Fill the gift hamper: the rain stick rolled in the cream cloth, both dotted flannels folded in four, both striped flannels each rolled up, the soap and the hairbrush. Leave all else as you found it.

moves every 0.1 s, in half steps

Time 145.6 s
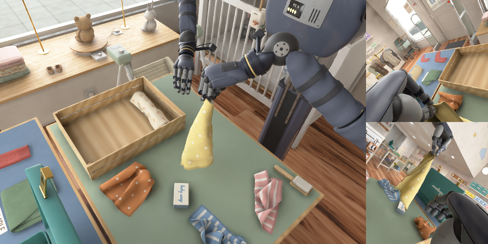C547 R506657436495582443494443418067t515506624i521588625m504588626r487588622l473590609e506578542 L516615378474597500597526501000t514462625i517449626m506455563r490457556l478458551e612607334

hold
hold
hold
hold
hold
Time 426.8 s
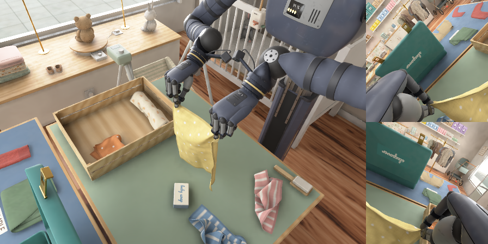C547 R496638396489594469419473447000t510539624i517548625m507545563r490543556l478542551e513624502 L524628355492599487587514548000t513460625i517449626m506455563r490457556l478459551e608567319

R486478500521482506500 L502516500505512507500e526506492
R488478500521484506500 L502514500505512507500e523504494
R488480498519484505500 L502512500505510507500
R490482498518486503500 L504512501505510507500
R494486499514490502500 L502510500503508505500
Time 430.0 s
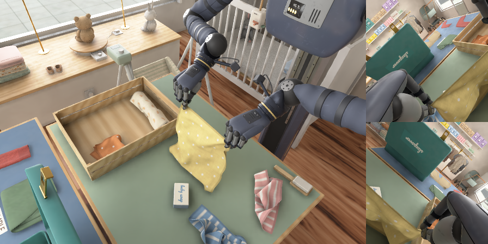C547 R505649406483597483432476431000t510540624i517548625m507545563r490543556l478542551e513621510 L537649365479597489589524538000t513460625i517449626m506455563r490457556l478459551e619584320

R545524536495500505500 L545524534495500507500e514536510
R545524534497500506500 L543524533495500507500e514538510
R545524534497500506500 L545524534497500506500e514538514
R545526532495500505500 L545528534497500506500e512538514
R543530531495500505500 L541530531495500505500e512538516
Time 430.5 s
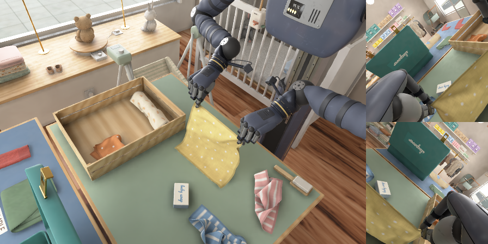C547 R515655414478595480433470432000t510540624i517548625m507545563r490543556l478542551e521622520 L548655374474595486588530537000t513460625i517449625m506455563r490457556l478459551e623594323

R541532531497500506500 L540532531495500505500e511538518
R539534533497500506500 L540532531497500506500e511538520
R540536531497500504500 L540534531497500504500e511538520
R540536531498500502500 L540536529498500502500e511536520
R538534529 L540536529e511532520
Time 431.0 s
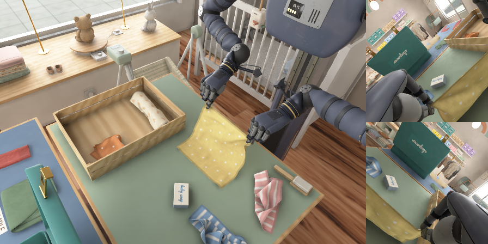C547 R527664423474594476435465433000t510540624i517548625m507545563r490543556l478542551e530621528 L559664382470594482587535536000t512460625i517449625m506455563r490457556l478459551e626604328

R538536529 L538536529e509530520
R536538528 L538538527e509528520
R536538528502500498500 L536538526502500498500e521530522
R536538526505500497500 L536536528503500496500e537534524
R538536527505500495500 L538536529503500494500
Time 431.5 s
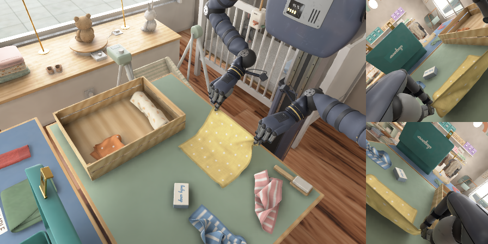C547 R537674431475594478435466432000t510540624i517548625m507545563r490543556l478542551e536620533 L569674390471594483587534536000t512460625i517449625m506455563r490457556l478459551e631613334

R538536529505500495500 L538536527505500495500
R536532528505500493500 L536534526505500493500
R532530526506500491500 L532530526505500493500
R527522521505500493500 L527522521505500493500
R520516515505500495500 L522516516505500493500
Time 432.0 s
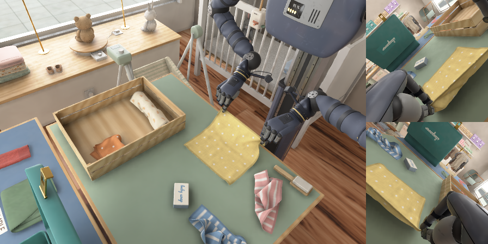C547 R546682438481596482433474431000t510540624i517548625m507545563r490543556l478542551e540620535 L578682397476596487589527538000t512460625i517449626m506455563r490457556l478459551e635618339

R514510510 L514510510
R505506505502500498500 L506504503502500498500e494500499
R500502500500500498500 Le492496497
L498500500
hold
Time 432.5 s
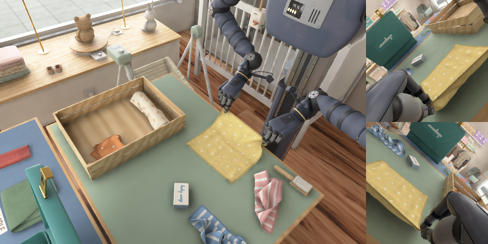C547 R548684439483597483432476431000t510540624i517548625m507545563r490543556l478542551e541620536 L580684398478597489589524538000t512460625i517449626m506455563r490457556l478459551e635618339

hold
hold
R495496495 L496496497
R486492490502498498500 L491492492502498498500
R476488484505496497500 L484490487505496495500
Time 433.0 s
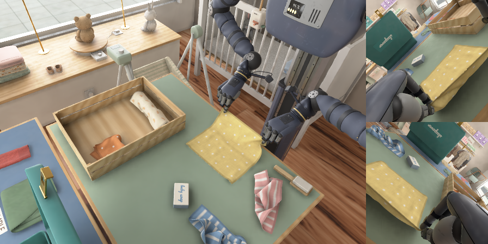C547 R547683439483597483432476430000t510540624i517548625m507545563r490543556l478542551e540620535 L580683398478597489589524538000t512460625i517449626m506455563r490457556l478459551e635617339

R471488479507494495500e466502484 L478488484505494493500
R464488472508494491500 L473488479507494493500
R460490469510496489500 L469488477508494491500
R459490467510496487500 L468492474510494487500
R461492467510496487500 L466494474510496486500e479472478
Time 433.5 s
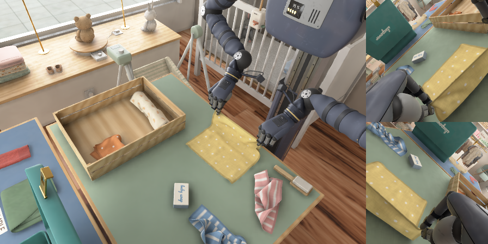C547 R538681432490599490434486426000t510540624i517548625m507545563r490543556l478542551e531621530 L573681393486599494588515544000t512460625i517449626m506455563r490457556l478459551e633613335

R461496467512498486500 L464498470510498486500e476468476
R461502467513500484500 L463500468513500484500
R459506465515500482500 L461504465515500482500
R459506463517500481500 L459506463517500481500
R461508463519500481500 L462508461519500481500
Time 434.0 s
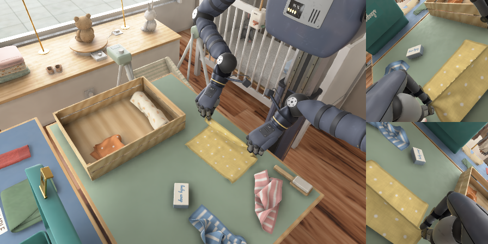C547 R527681422506600504435507425000t510540624i517548625m507545563r490543556l478542551e521623518 L563681385503600508589494546000t512459625i517449626m506455563r490457556l478459551e627604328

R463510464519500481500 L461510463519500481500e473460479
R465516466517500481500 L463516466517500481500e466466484
R465522468517500481500e469502444 L465522468517500481500e465474490
R466528470517500481500 L467528468517500481500e466480494
R468530470517500481500 L468530470517500483500e464484500
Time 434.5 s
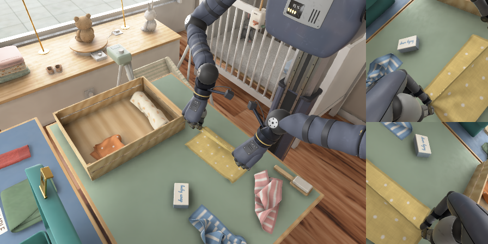C547 R519686414524595520438531428000t510540624i517548625m507545563r490543556l478542551e513625502 L554686376520595525586471543000t512459625i517449625m506455563r490457556l478459551e619597325

R470534473515500482500 L472536473517500483500
R474538475515500482500 L476538476517500483500
R479538480515500484500 L479536478515498484500
R483532483512500488500 L481532483512498486500
R488526488508500491500 L488528488508500489500
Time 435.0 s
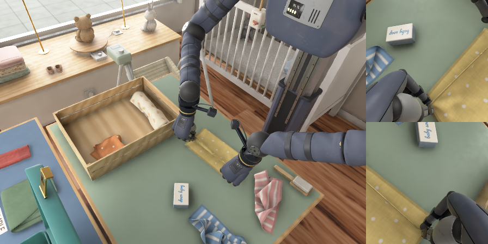C547 R513695408538587533444550433000t509540624i517548625m507545563r490543556l478542551e511626488 L548695370533586538580453538000t512459625i517449625m506455563r490457556l478459551e609596327

R491520492505500495500 L491520492505500495500
R494510497 L498510498
hold
L502500500500500500500
L500500500
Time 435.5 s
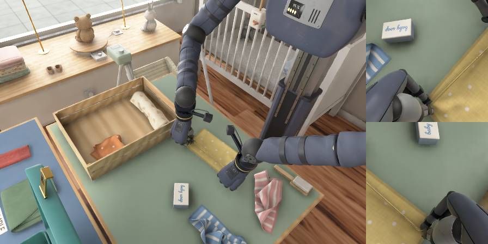C547 R512698407540585535445552435000t509541624i517548625m507545563r490543556l478542551e512626485 L547698369536585540578450536000t512459625i517449625m506455563r490457556l478459551e607597328

hold
hold
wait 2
R498500500 L498498498
R494500497 L497500495
R495500495 L495500495
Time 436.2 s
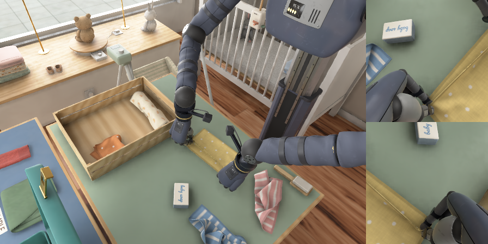C547 R511698407540585535445552435000t509541624i517548625m507545563r490543556l478542551e511626485 L547698369536585540578450536000t512459625i517449625m506455563r490457556l478459551e607597329

R495500495 L495500495
hold
hold
R500500500
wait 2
Rt507511496i502490496m500500503r500499502l500499501 Lt504487495i502512495m500500502r500500502l500501501
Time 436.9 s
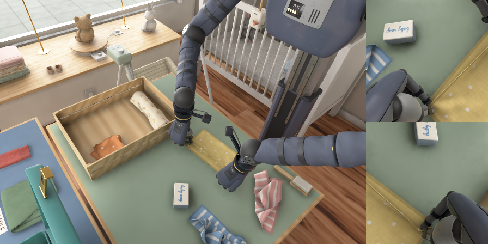C547 R510698406540585535445552435000t509540624i517548625m507545563r490543556l478542551e511626484 L546698368536585540578450536000t512459625i517449625m506455563r490457556l478459551e607597329

Rt506498499i499505500m500499506r500499503l501499503 Lt503501498i500497499m500501507r500501503l500501503
Rt506489500i498517501m500497509r500498508l501498507 Lt503511499i498485501m500501507r500502508l501502507
Rt506488501i497519501m500499508r500499505l501498506 Lt503513500i498485500m500500506r500501505
Rt504490501i498515500m500500506 Lt502512500i499487500m500500502
Rt500496500i499505500m500501502r500500502l500499502 Lt500505500i499496499m500500502r500500502l500500502
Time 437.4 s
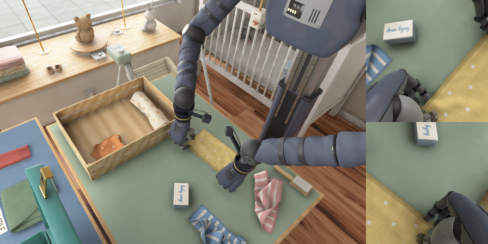C547 R510698406540585535445552435010t515529624i515565625m507543573r490541563l479539558e511626484 L546698368536585540578450536011t515472624i515435625m506456571r490459563l479461558e607597329

Ri499500500l500500502 Lt500501500m500500502
Ri500499500r500500502 Lt500499500i500501500m500500502r500500502
Rr500500502 Lm500500502
Lr500501501
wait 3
R496498497 L496498497
R493498493 L493498495
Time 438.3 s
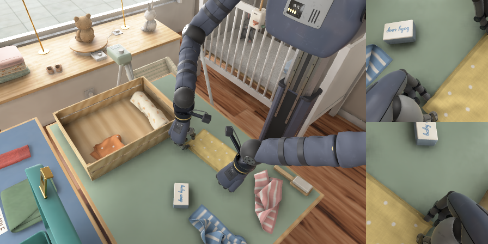C547 R510698406540585535445552435012t515528624i515566625m507543574r490541566l479539560e511626484 L546698368536584540578450536012t515472624i515434625m506456574r490460566l478461559e607597329

R490496488 L489496490
R488492488 L488492488
R486484484 L484484485
R487480480 L483478483e489482494
R491474480 L484474485
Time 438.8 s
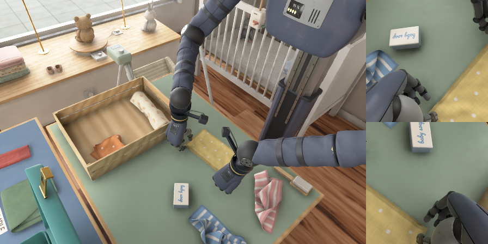C547 R507695402539585535445552435012t515528624i515566625m507543574r490541566l479539560e510625480 L542695364536585540578450536012t515472624i515434625m506456574r490460566l478461559e605595328

R494472485 L490474488
R499472492498502502500 L495474495500504502500
R505474497495502505500 L500476500499510504500
R508476501490500511500 L503476505499518508500
R510476504488500514500 L503478505498522510500
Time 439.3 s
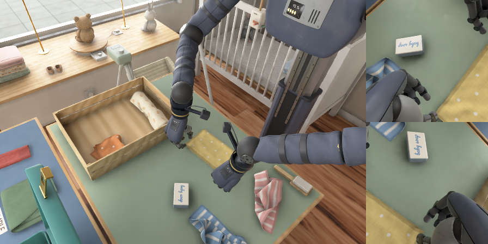C547 R507688400536588531443547433012t515528624i515566625m507543574r490541566l479539560e509624482 L541688363536586537582452531012t515472624i515434625m506456574r490460566l478461559e606590326

R511478506485502518500 L503480507498528514500
R513480508483502519500 L505482507497532516500
R515484509480502521500 L507484507497532516500
R517486509480502521500 L507486507497532516500e510484491
R517490509483502519500 L507490507498530514500
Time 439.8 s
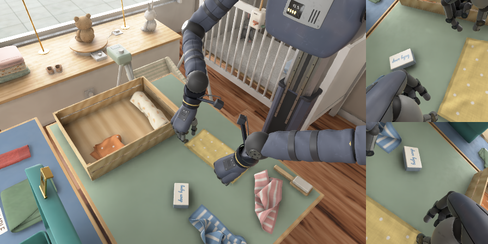C547 R509684401522596517436528428012t515528624i515566625m507543574r490541566l479539560e511626492 L542684364533591526593464510012t515472624i515434625m506456574r490460566l478461559e610587323

R517496507483502517500 L507494507498528514500
R519500507485502516500 L507498507498526512500
R521500508485502516500e517506529 L507500507498526512500
R525500508485502516500 L508500511498526512500
R527500510485502516500 L510498512498526512500
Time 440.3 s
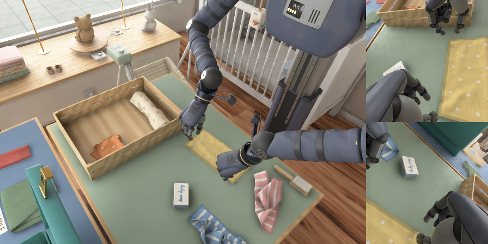C547 R514683403505600501432504427012t515528624i515566625m507543574r490541566l479539560e517627501 L544683366527595515596476484012t515472624i515434625m506456574r490460566l478461559e612586322

R528500513485500518500 L510498512498524512500
R530500513485500518500 L512498514498524512500
R535502512485502516500 L514500516498526512500
R538502512485502516500 L514500514498526512500
R540502513485502516500 L515500517498524512500e503492496
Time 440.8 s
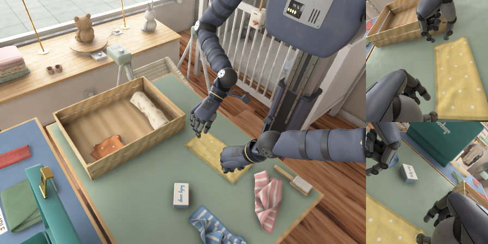C547 R521683405492599489432486428012t515528624i515566625m507543574r490541566l479539560e526630508 L546683369519598508592485465012t515472624i515434625m506456574r490460566l478461559e613585321

R540502515485502516500 L515498519498524512500e501490496
R542502515485502516500 L515498519498526512500e500492498
R544502515485502518500 L515500519498526512500e500494498
R546502516485502518500 L517500519498526512500e500494498
R548502518485502516500 L519500521498524512500e498492498
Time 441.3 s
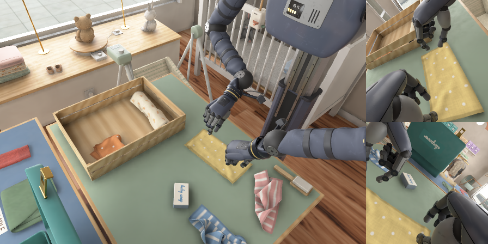C547 R533683409475593474434464433012t515528624i515566625m507543574r490541566l479539560e538632515 L550683374509600502581494442012t515472624i515434625m506456574r490460566l478461559e614583321

R546502518488502514500 L517500521498522512500
R542504515488500514500 L515500519498520510500
R533502509490500511500e519502505 L512500514499516508500
R525502508493500507500e512502502 L509500510499512506500
R512500504 L505500505
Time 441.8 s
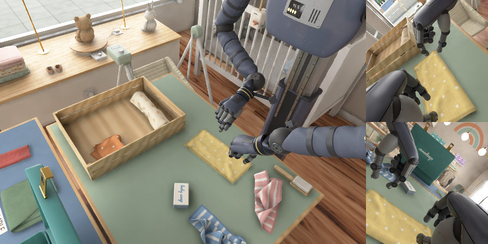C547 R542683412466588466438452438012t515528624i515566625m507543574r490541566l479539560e545633517 L554683378500600500572500430012t515472624i515434625m506456574r490460566l478461559e614582320

R504502503500500502500 L500500502500502500500
R500500500
hold
Lt500505500i500495500
L500504500t500510500i500490500
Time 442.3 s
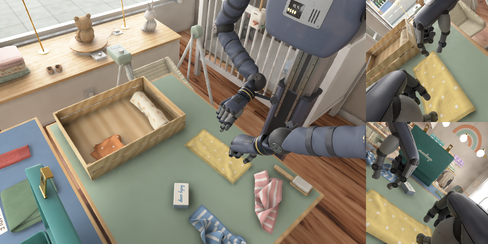C547 R543683413465587465439450438012t515528624i515566625m507543574r490541566l479539560e545633517 L554683379500600500570500429013t515473624i515433625m506456574r490460566l478461559e613582320

L500510500
L502518500
L502524498
L500528498
L500528498
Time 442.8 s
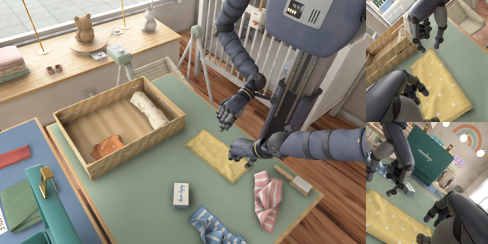C547 R543683412465587465439450438012t515528624i515566625m507543574r490541566l479539560e545633517 L554688378500600500570500429027t515482624i515424625m506456574r490460566l478461559e612585322

L500528500
L500526500
L500520500
L500512498
L500506498
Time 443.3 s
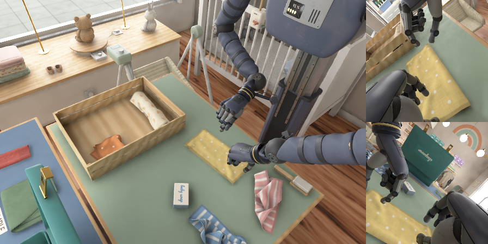C547 R543683412465587465439450438012t515528624i515566625m507543574r490541566l479539560e545633517 L554694378500600500570500429027t515482624i515424625m506456574r490460566l478461559e609588323

hold
hold
hold
L500506500
L500512500
L500514502
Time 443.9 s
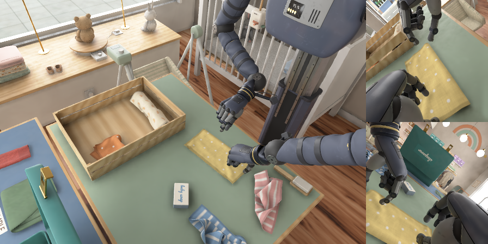C547 R543683412465587465439450438012t515528624i515566625m507543574r490541566l479539560e545633517 L554695378500600500570500429027t515482624i515424625m506456574r490460566l478461559e609588324

L500514500
L500512500
L502512500
hold
hold
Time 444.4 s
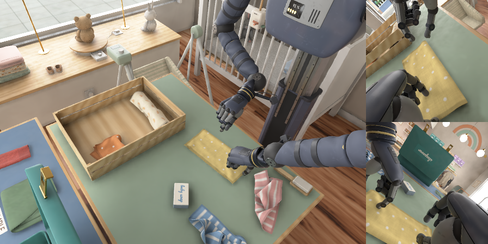C547 R543683412465587465439450438012t515528624i515566625m507543574r490541566l479539560e545633517 L554698378500600500570500429027t515482624i515424625m506456574r490460566l478461559e608590325

L498500500
hold
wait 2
L500502500
L500504500
L502508500
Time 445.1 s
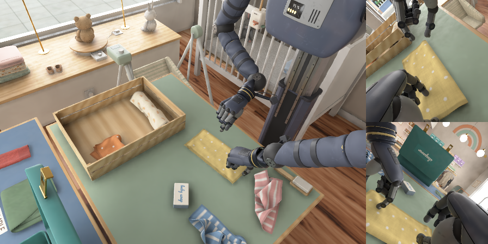C547 R543683412465587465439450438012t515528624i515566625m507543574r490541566l479539560e545633517 L554699378500600500570500429027t515482624i515424625m506456574r490460566l478461559e607590325

L500510500
L500510500
L500510500
hold
L502508498
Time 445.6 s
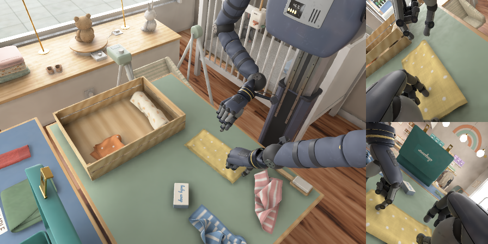C547 R544683413465587465439450438012t515528624i515566625m507543574r490541566l479539560e545633517 L554700378499600500570501429026t515482624i515426625m506456574r490460566l478461559e607591326

Lt500499500i499498501
hold
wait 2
Lt500496500i500503500
Lt500495500i500504500
hold
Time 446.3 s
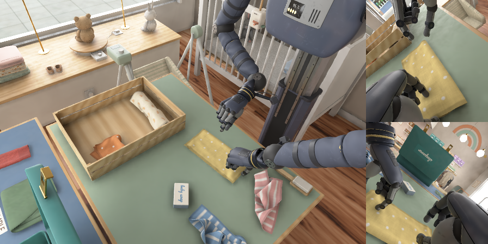C547 R543683413465587465439450438012t515528624i515566625m507543574r490541566l479539560e545633517 L554700379499600501570501429023t515480624i515427625m506456574r490460566l478461559e607591326

L503508496t500496500i500504500
Lt500496500i500504500
Lt500496500i500505500
L503510496t500496500
Lt500496500i500505500
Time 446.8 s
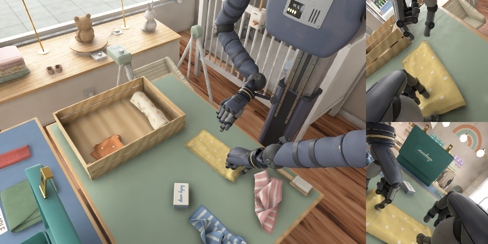C547 R543683413465587465439450438012t515528624i515566625m507543574r490541566l479539560e545633517 L553700379499600501570501429017t515475624i515430625m506456574r490460566l478461559e607591326

Lt500496500i500505500
Lt500495500i501506500
Lt500496500i501506500
Lt500496500i501501500
Lt500496500i500501499
